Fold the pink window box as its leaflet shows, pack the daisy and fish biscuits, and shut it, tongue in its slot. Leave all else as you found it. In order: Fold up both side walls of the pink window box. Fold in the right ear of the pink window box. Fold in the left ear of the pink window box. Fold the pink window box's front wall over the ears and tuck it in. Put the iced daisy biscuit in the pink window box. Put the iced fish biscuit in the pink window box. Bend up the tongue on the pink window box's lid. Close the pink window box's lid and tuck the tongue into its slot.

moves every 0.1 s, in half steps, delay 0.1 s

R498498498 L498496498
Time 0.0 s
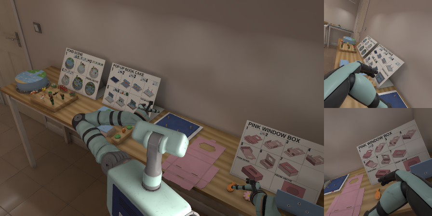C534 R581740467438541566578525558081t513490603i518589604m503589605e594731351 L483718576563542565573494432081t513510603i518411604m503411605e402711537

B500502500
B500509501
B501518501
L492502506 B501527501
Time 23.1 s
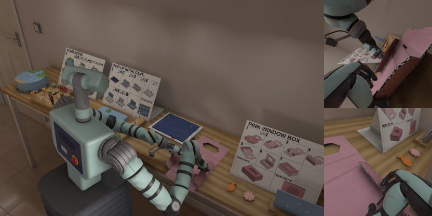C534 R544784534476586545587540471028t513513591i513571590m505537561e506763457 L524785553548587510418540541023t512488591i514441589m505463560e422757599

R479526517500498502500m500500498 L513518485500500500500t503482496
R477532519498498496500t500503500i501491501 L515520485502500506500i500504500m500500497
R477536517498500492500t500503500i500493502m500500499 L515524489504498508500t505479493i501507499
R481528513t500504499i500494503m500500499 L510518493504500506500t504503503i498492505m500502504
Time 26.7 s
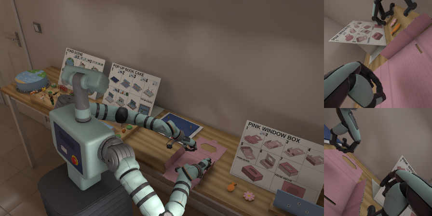C534 R553774520533588534562453563031t513509591i513569591m505536562e498741422 L538779561517597519402514515000t514466590i516459591m505464560e441737590

Lm500500497
hold
Lm500500497
R500510496500498500500 L498512498e504496494
R507534490502496500500 L504536496m500500497e511490487
R507544486502496498500 L506550496e513488481
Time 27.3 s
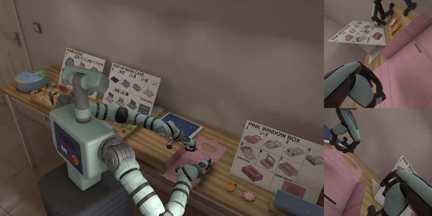C534 R553775520533588534561453563031t513509591i513569591m505536562e498741421 L538780561517597519402514515000t514466590i516459591m505464556e441737589

R503540486502496498500 L504548496m500500498e511492479
R497528488502496498500 L500540498m500499498e509494480
R494514492502496498500 L498532500e509494484
R480502503502496498500 L496520500m500499499e507496486
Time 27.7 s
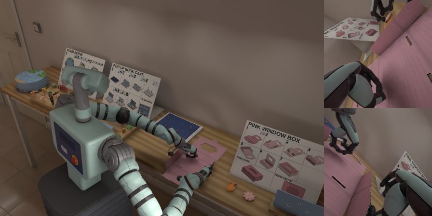C534 R555785517533587537558451565031t513509591i513569591m505536562e494745421 L540792560517597519402514515000t514466590i516459591m505463553e444735585

R457492520500496500500
R450488533500496500500 Li504516487
R460490542500494500500
R473490549500494500500
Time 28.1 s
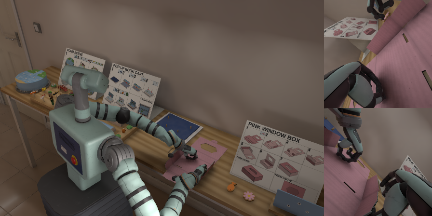C534 R546784522532587538556450566031t512509591i513569591m505536562e492749423 L540793560517597519402514515000t514466590i516458591m505462553e444734584

R487490553500494500500t501500500
R501492554500492500500
R515494551500492500500
R532496540500494500500
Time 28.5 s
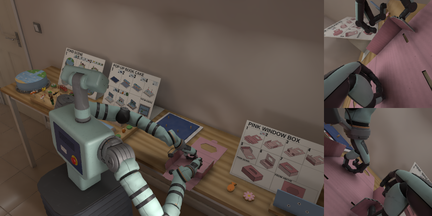C534 R545783533530587540552450569031t512509591i513569591m505536562e499752431 L540793560517597518402514515000t514466590i516458591m505462553e444734584

R545498528500494500500
R539496516
R520494505t500501500
R498488498500500502500i500499500
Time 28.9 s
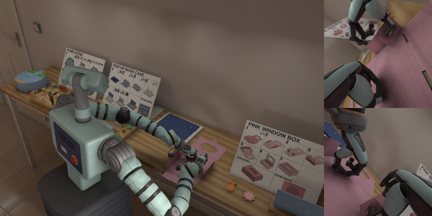C534 R553783539529587541550450571031t513509591i513569591m505536562e505749435 L540793560517597518402514515000t514466590i516458591m505462553e444734584

R484476493496500504500
R480468491494500504500t500501500
R478464491492500506500t500505499i501495499m500500499
R480472497488492505500t500511499i501490498m500500497 L498488502
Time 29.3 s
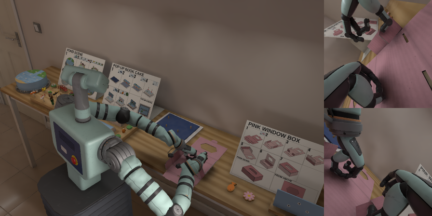C534 R550778537526589538551454572030t513510591i513568591m505536562e508743432 L540793560517597518402514515000t514466590i516458591m505462553e444734584

R490486505482480505500t501518496i503483495 L498462502e509466519
R497494512476472505500t501515496i502486496m500500497 L498436500e515438527
R503496514474470505500t500495501i499502503m500500503 L496424500e513430525
R507498518474470507500t500494503i499501505 L490434497496500496500t503484488i503514488m500500501e501450528
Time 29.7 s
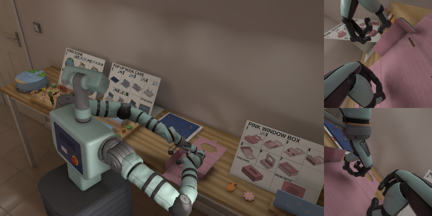C534 R549776538518595527540468586005t514527587i515552587m505536559e518726437 L540784560517597519402514515000t514466590i516458591m505462553e446723590

R511500523474470507500t501500503i500499504 L480458495491496487500t502492495i502505495m500502503
R516502529474470505500t500501501 L466476490487494481500t501501499i500497499m500502506
R520508535472470505500t501504500i501495500 L451484483485494479500t500510501i498487501m500501508
R514508531480476505500t500504499i500494499 L435486477485494477500t500505501i499494501
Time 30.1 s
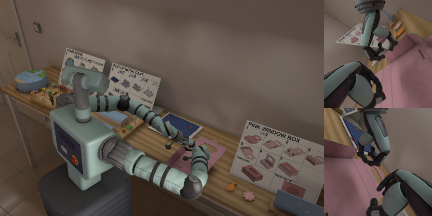C534 R553778543510599510521488597009t514523591i515553592m505536563e527719450 L535776558527596513404525511000t515466590i516456590m505464557e442724600

R503500514492488504500i500494500 L421488472485494477500t500508501i499491501m500499503
Rt500503500i500495500 L410492463485492479500t500504500i499497500m500499501
Rt500503500i500495500 L400494459485492479500t500508500i499492500m500500501e445572525
R496496500t500503500i501495499 L418496466489494483500t499512500i499488500m500500501e457556514
